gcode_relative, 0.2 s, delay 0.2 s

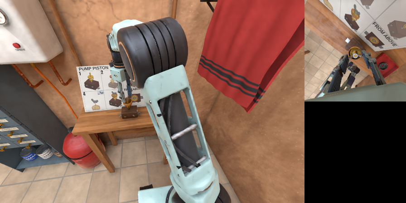R 524 206 160, 0 1 -100, 84 -55 0, 52. Base. Camera 3 124 557, 75 -10 -66, -13 -99 0

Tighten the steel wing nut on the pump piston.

G91 G1 X0.0 Y0.0 Z0.0 A0.2 B0.1 C-5.9 S66.1
